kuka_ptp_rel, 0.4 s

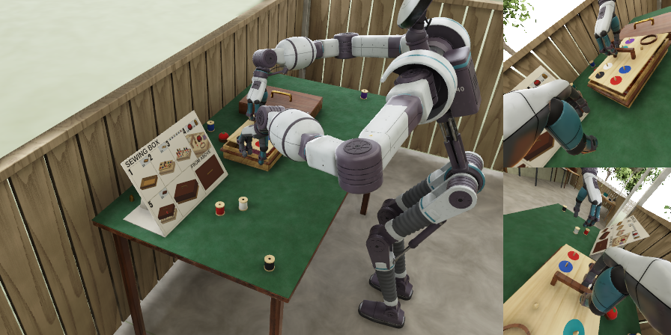R joints 97 29 -77 91 95 -63 -32, 704 71 140, -5 0 -100, 2 100 0, 8, tips 22 40 152, 31 69 154, 5 68 153. L joints 93 89 -79 127 70 -45 20, 571 374 161, 0 0 -100, -91 42 0, 56, tips 21 -20 153, 30 -96 155, 6 -96 155. Torso joints 451. Base. Camera -83 1699 1158, 37 -73 -58, -89 -45 1

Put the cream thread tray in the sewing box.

R: PTP_REL {A1 -0.62, A2 -0.29, A3 -0.18, A4 -0.51, A5 -0.28, A6 0.13, A7 -0.82}
R: GRIP(0.1)
L: GRIP(55.9)
